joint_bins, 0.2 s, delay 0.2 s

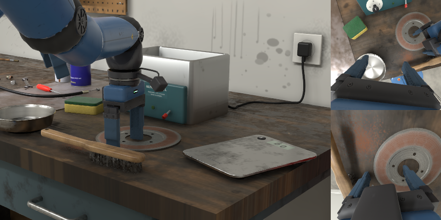R joints -25 44 43 0 -87 -81, 619 36 15, 0 0 -100, 96 27 0, 94. L joints 2 22 106 4 -111 154, 590 220 156, 30 -5 -95, -42 -90 -8, 94. Torso joints 762. Camera -160 -723 352, 75 62 -24, 64 -77 1

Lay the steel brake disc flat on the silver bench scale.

128 131 119 128 134 128 255 128 129 127 128 129 128 255 128
